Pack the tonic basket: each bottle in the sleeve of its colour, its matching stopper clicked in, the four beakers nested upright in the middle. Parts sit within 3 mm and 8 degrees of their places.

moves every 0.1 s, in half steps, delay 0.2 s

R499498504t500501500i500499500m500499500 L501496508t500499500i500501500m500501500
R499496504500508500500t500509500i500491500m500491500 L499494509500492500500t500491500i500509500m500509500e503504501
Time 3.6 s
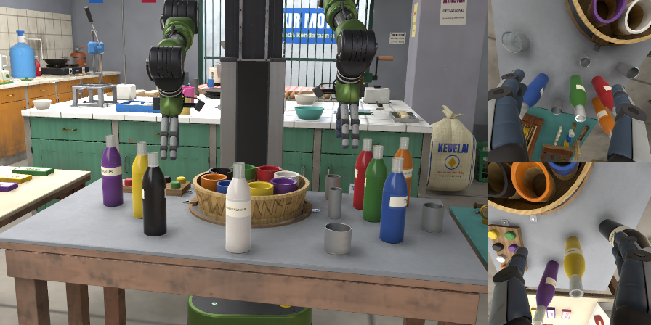C513 R456569576500600500499500400126t500425646i512574647m488574647e457483640 L565558564500600500501500600126t500575645i512426647m488426647e566464624

R499496503500522500500t500512500i500488500m500488500 L499494511500476500500t500488500i500512500m500512500e508518510
R493494498500542500500t500511500i500489500m500489500 L497492516500454500500t500489500i500511500m500511500
R485492494500562500500t500510499i500490499m500490499 L493492517500440500500t500489500i500511500m500511500
R484490495500560500500t500511500i500489500m500489500 L493494517500452500500t500489500i500511500m500511500
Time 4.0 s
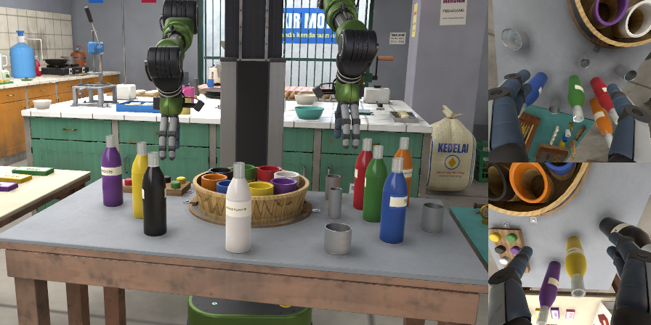C513 R456569576500600500492500400112t500435646i512564647m488564647e457483640 L565558564500600500493500600113t500566646i512436647m488436647e567465625

R487492498500540500500t500511500i500489500m500489500 Lt500489500i500511500m500511500
Rt500512500i500488500m500488500 Lt500489500i500511500m500511500
Rt500511500i500489500m500489500 Lt500489500i500511500m500511500
Rt500511500i500489500m500489500 Lt500489500i500511500m500511500
